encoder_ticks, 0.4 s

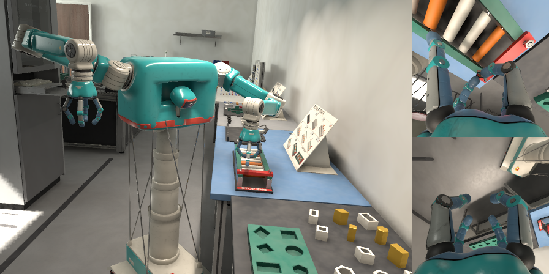R joints 66 117 -61 121 112 -85 -41, 301 -488 301, 0 0 -100, 45 89 0, 49, tips 0 -31 123, 31 0 123, 0 31 123, -31 0 123. L joints 61 34 -58 99 -110 99 115, 436 124 118, -1 0 -100, 72 70 -1, 8, tips 0 10 111, 83 0 119, 0 -11 111, -80 0 120. Torso joints 485. Base. Camera 1328 -810 559, -75 60 -27, 61 79 6
2799,3381,1350,3423,3318,1080,1577,49,0,-31,123,31,0,123,0,31,123,-31,0,123,2742,2438,1392,3179,794,3170,3352,8,0,10,111,83,0,119,0,-11,111,-80,0,120,485,0,0,2048

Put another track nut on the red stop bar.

2799,3380,1351,3423,3318,1079,1577,49,0,-31,123,31,0,123,0,30,123,-30,0,123,2774,2350,1355,3077,774,3135,3266,0,0,8,109,86,0,116,0,-7,107,-80,0,120,485,0,0,2048
